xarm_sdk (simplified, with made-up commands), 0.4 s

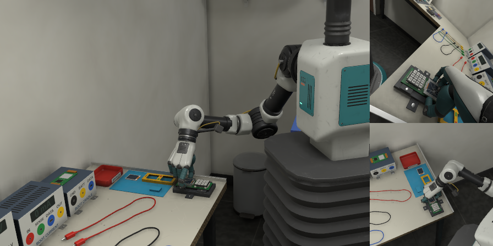R 378 -199 878, 0 0 -100, 51 86 -1, 25, tips 16 20 107, 16 76 108, 7 44 65, -9 41 57, -21 40 52. Base. Camera 588 1026 1545, -16 -93 -34, -98 19 -5
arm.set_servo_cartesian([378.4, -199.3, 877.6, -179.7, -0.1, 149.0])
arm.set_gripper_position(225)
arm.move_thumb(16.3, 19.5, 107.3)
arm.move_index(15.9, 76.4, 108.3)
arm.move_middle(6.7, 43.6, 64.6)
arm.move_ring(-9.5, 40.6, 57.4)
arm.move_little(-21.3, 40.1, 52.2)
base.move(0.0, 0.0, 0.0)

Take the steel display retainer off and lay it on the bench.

arm.set_servo_cartesian([379.1, -199.6, 887.8, -179.9, -0.1, 148.9])
arm.set_gripper_position(60)
arm.move_thumb(18.4, 42.9, 98.8)
arm.move_index(20.1, 52.3, 97.0)
arm.move_middle(6.7, 44.6, 62.6)
arm.move_ring(-10.4, 41.6, 56.4)
arm.move_little(-21.0, 40.3, 52.0)
base.move(0.0, 0.1, 0.0)
